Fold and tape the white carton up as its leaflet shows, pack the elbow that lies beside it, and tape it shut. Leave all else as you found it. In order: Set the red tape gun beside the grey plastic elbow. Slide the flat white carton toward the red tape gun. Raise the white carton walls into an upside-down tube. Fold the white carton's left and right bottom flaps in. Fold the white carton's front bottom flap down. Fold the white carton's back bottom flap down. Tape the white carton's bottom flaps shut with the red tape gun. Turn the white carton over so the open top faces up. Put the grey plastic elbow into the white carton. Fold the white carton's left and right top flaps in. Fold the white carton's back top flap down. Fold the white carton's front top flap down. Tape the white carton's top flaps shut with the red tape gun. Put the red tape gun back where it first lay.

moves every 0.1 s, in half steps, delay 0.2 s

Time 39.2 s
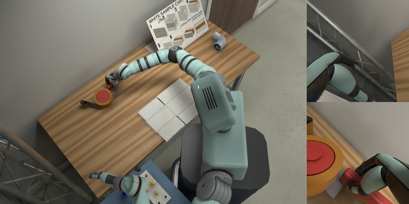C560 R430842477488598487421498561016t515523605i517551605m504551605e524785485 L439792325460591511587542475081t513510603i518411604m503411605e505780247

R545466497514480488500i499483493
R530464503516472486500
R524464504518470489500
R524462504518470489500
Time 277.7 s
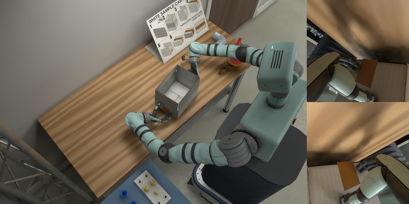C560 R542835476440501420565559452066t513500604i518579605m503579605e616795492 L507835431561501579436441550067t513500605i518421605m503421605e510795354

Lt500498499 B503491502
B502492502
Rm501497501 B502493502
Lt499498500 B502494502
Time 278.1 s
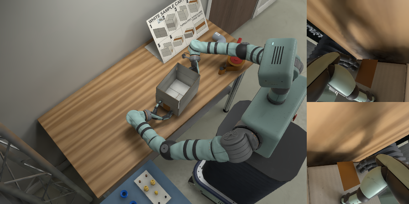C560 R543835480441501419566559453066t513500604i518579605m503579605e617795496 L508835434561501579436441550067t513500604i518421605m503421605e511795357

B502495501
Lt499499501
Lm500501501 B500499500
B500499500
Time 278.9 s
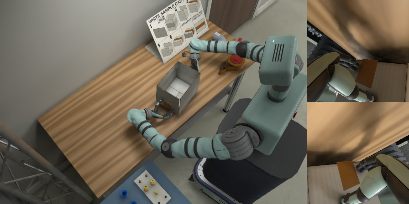C560 R543835482441501419566559453067t513500604i518579605m504579605e617795499 L509835436560501580436441549066t512500604i518421605m503422605e513795360

Rt500501500 B503493502
B503492502
B503491502
Lm500499501 B503490502
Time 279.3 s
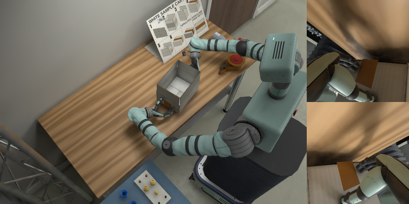C560 R544835485441501419566559453066t513500605i518579605m503578605e618795502 L509835439560501580435441549066t513500604i518421605m503422605e514795362

Rm500498501 B503490502
B503491502
Lm500499502 B502492502
B502492502
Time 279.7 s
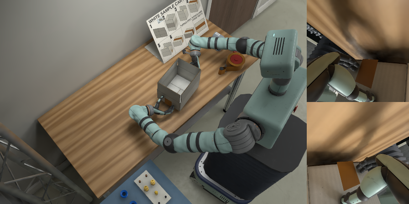C560 R545835489442501419566559454066t512500605i518579605m503579605e619795506 L510835442559501580435441549066t513500604i518421605m503422605e515795365

B502493502
Rt500500499 B502495501
Lm500499501 B502496501
Rm501498501
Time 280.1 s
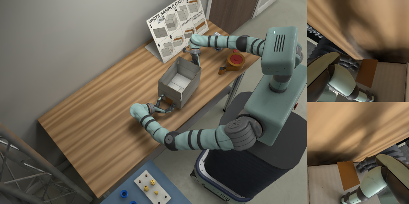C560 R545835491442501418566559454066t512500605i518579605m503579605e619795509 L511835445559501581435441548065t513499604i518421605m503421605e517795368

hold
hold
Rt500500501m500497502
hold
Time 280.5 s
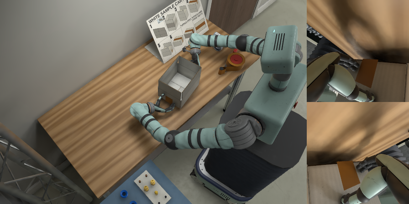C560 R545835492443501418567559454067t513500604i518579605m504579605e619795510 L511835445559501581435441548065t513499604i518421605m504421605e517795369

Lt499500500
R491500491 L508498511
R484514485498506502500 L510506514t500501500
R480522483 L510512516
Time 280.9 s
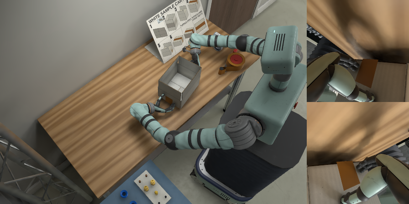C560 R545836492443501418567559454066t513500605i518579605m504579605e619795510 L511835445559501581435441548066t513499604i518421605m504421605e517795369

R482514483496506501500 L509512520504498499500
R487506482 L513512522m499498502
R489504482t501500500 L515508521t499500501
R487502482m499497502 L515504519
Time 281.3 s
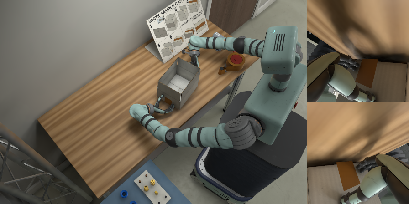C560 R544840492442500419566558453067t512500605i518579605m504579605e615796508 L510839446559500580435441548066t513500604i518421605m504422605e518795372

L515504519
L515502519
Lm500496502
Rt501501500m500498503
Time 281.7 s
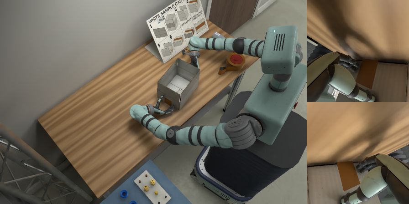C560 R544842492442501419566558453067t512499605i518579605m503578605e614796507 L510842446559500581435441548066t513501605i518421605m503423605e519796375

R487492482497504504500 Lt499498499m500495502
Rm500499503 Lm500494502
Rt501501500 Lt499498499
hold
Lm500495503
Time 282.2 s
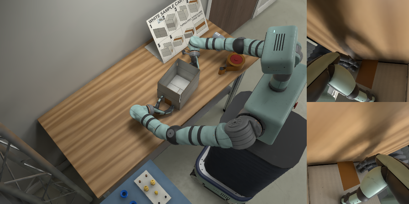C560 R544842492442501419566559453067t513500605i518579605m503579605e614796507 L510842446559500581435441548066t513501605i518421605m503422605e519796375

hold
hold
R488492486t501499500m500496503 L510494512
R493492491 L507494507
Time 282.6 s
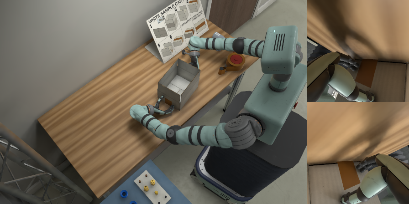C560 R544842492442501418566559454066t513501604i518579605m503580605e614796507 L510842446559500580435441548066t513499604i518421605m503421605e519796375

R499492496t500499500m500495502 L504494503
R502492500m500495501 L500492498m500498501
R506478503504504511500m500496500 L499478494509496507500t500501500m500499500
R509460505513504518500 L498460488515496519500t500502501
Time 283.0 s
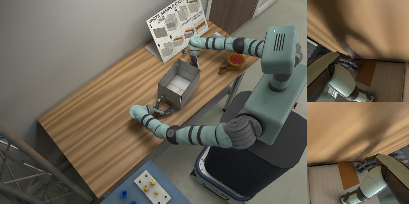C560 R545841493442500419566559453067t513500605i518579605m503579607e615796507 L510841446559500580435441548066t512498604i518421605m503419607e519795375

R515452508517504523500m500501499 L497452481517498523500m500503499
R517450507516502525500m500503498 L497450481517500523500t501500500
R515452508515500523500 L499452484517500523500m500503499e497500453
R513452510515500523500 L496452485519500523500
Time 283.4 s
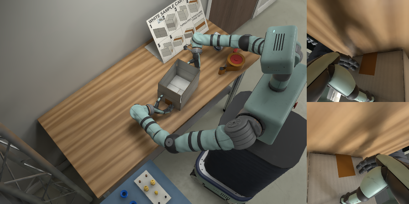C560 R546834494440500420557570457065t513500605i518579605m503576607e625796513 L509835444558500581442430541068t512501605i518421605m503419607e517795363

R514452512518500525500 L496450489521500523500
R518452515520500527500 L495450493520500525500
R520452515518500527500e539498508 L495448493522500528500
R520452515518500527500e536500506 L495448493522500530500
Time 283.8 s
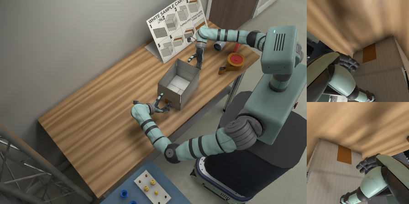C560 R549824497440500420543584467067t513500605i518579605m503579605e636794517 L508824441558499581456416531066t513500604i518421605m503421606e516795352

R518454515520500527500 L495448493522500530500
R518454517520500527500 L495448493522500528500
R519458519520500527500 L495448493522500528500
R519464519518498525500t500498500i500501500m500502500 L495448493522500528500
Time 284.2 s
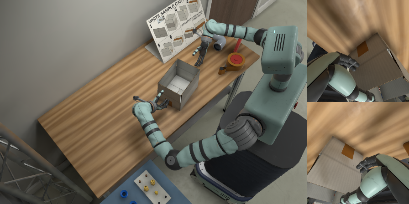C560 R552814500440499420524595481067t513500605i518579605m503579605e645793519 L507813440558500581477404516066t513500604i518421605m503422606e517793345

R521474521517488521500t500493500i500505501m500507500 L495448493522500528500e508506485
R520486525516476517500 L495452493520500527500
R520494529516472513500i500504500 L499468496513500518500
R522500530517470511500
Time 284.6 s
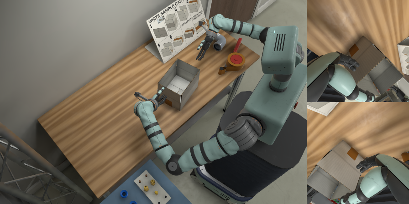C560 R557807505443500418506600496072t513497605i518582605m503581605e652791520 L505802438558499581499400500066t513500604i518421605m503422606e518793339

R522502528517470511500
R522502528519472511500
R522502528519472511500e481492503
R524502528517470511500e479492503
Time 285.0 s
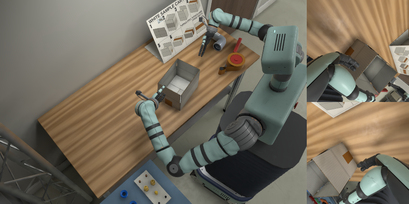C560 R562808512463507408496600509080t513493604i518585605m503585605e649788522 L505799438558500581507400494066t513500604i518421605m503422606e518793338

R522502528517470511500e481490505
R522500528519470511500e483488505
R522502526519472511500
R522502526519472511500
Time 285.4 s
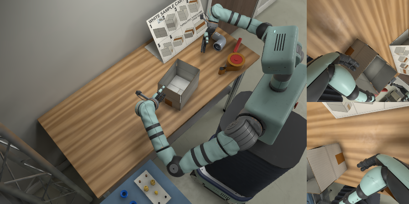C560 R567809518483517403484597520080t513493604i518585605m503585605e646786523 L505799438558499581507400494066t513500604i518421605m503422606e518793338

R524502526517470511500
R522500526517470511500
R522500526519472511500
R522502526519472511500
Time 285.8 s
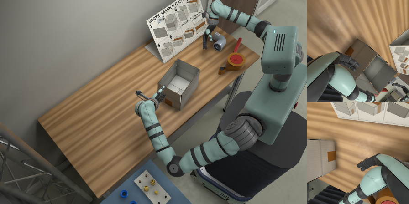C560 R573810525503529404471592527080t513493604i518585605m503585605e644783524 L505799438558499581507400494066t513500604i518421605m503422606e518793338

R522500526519470511500
R524500526517470511500
R524502526517470509500
R524502526519470511500
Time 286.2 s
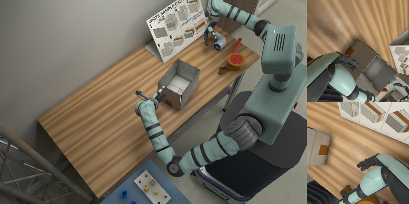C560 R578812531520543412456585531080t513493604i518585605m503585605e643782524 L505799438558499581507400494066t513500604i518421605m503422606e518793338

R523500524519472511500
R523502524517472511500
R525502524517470511500e506498501
R525502524519470511500e512494504
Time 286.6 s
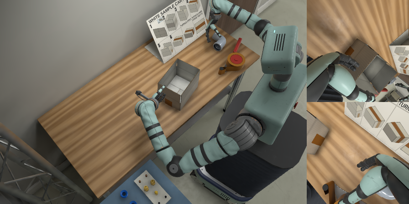C560 R583813538534556424443576530080t513493604i518585605m503585605e643782524 L505799438558499581507400494066t513500604i518421605m503422606e518793338

R525500524519470511500
R525500522517472511500
R525502522517472511500
R527502524519470511500
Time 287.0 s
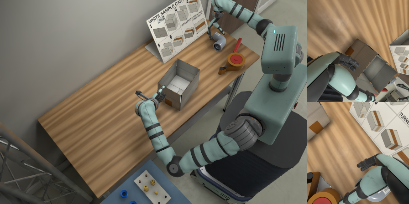C560 R589815544545568442430567525080t513493604i518585605m503585605e646782525 L505799438558499581507400494066t513500604i518421605m503422606e518793338

R527502524519470511500
R527502524517472509500
R525502524517470509500e504524486
R525502522517470511500
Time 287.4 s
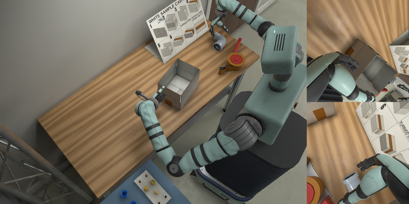C560 R594816551549579462420558517080t513493604i518585605m503585605e649785523 L505799438558499581507400494066t513500604i518421605m503422606e518793338

R527502522517472511500
R527502524519472511500
R527504524519470511500
R527504522517472509500
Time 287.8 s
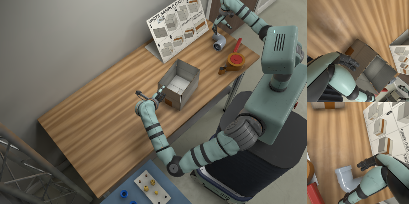C560 R600817557548586483413549505080t513493604i518585605m503585605e652790521 L505799438558499581507400494066t513500604i518421605m503422606e518793338

R516500513511482506500
hold
hold
hold
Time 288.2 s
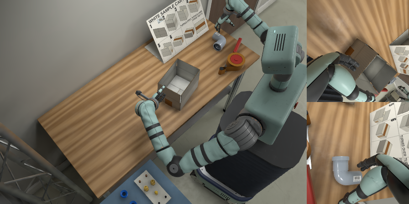C560 R604819563543590502410543493080t513493604i518585605m503585605e654794518 L505799438558499581507400494066t513500604i518421605m503422606e518793338

hold
hold
R501496496
hold
hold
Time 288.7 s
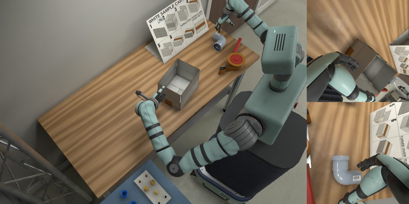C560 R604819563543590503410543493080t513493604i518585605m503585605e654794518 L505799438558499581507400494066t513500604i518421605m503422606e518793338

R501536496e484528483
R501574492e481548469
R501582492500502500500e485544467
R501572494e488534472
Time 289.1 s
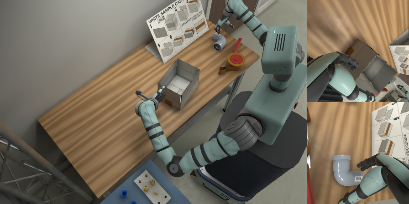C560 R604825562543590502410543493080t513493604i518585605m503585605e653797517 L505799438558499581507400494066t513500604i518421605m503422606e518793338

R501560494
R501550494
R501540496
R502530498
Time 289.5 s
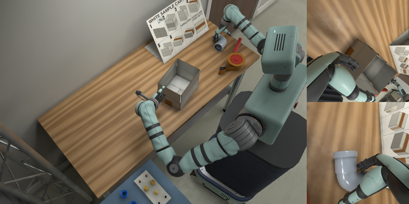C560 R604840561543590502410543494080t513493604i518586605m503585605e651805511 L505799438558499581507400494066t513500604i518421605m503422606e518793338

R502516498
hold
hold
Rt500503500i500499500m500497500
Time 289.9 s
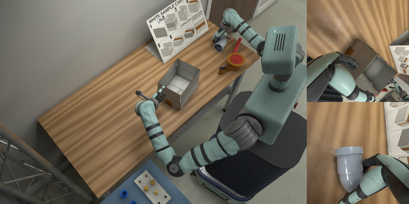C560 R604846561543590502410543494080t513493604i518586605m503585605e651807509 L505799438558499581507400494066t513500604i518421605m503422606e518793338

R500496498t500505500i500497500m500494500
Rt499505500i500497500
Rt499504500i500496500m500494501
Rt500505500i500496500m500494500
Ri500496500m500495500
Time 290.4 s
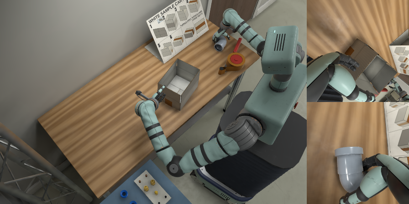C560 R604846561543590502410543494070t513498605i518582606m503580605e651807509 L505799438558499581507400494066t513500604i518421605m503422606e518793338

Rt500505500i500497500m500495500
Rt500505500i500497500m500495500
Rt500505500i500497500m500495500
Rt500504500i500497500m500495500
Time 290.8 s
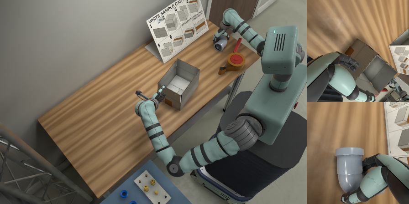C560 R604846561543590502410543494060t513503605i518577606m504574605e651807509 L505799438558499581507400494066t513500604i518421605m503422606e518793338

Rt500501500i500497500m500495500
Ri500501500m500499500
Rt500510500i500496500m500498500
Rt501519498i500491500m500496499
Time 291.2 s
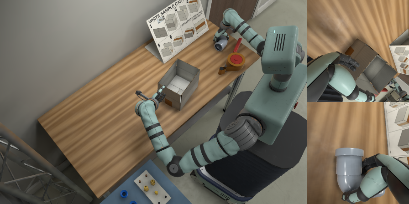C560 R604846561543590502410543494054t513505605i518574606m504569605e651807509 L505799438558499581507400494066t513500604i518421605m503422606e518793338

Rt501523497i500486499m500493498
Rm500492498
Rt501523496i500485499m500490498
hold
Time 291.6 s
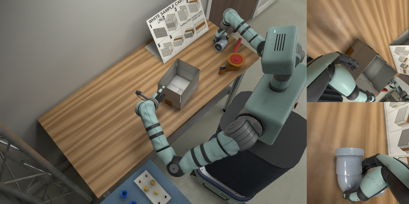C560 R604846561543590502410543494051t513508605i518573605m504570605e651807509 L505799438558499581507400494066t513500604i518421605m503422606e518793338

hold
R500462498
R500428498
R499416494
R494414489500502500500
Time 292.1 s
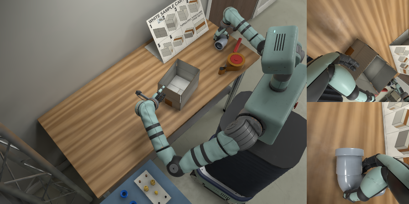C560 R604841561543590502410543494050t513509605i518573605m504569605e651806509 L505799438558499581507400494066t513500604i518421605m503422606e518793338

R487410482498514500500e500468526
R478410472498524500500
R469414463498528500500
R463418454498530500500
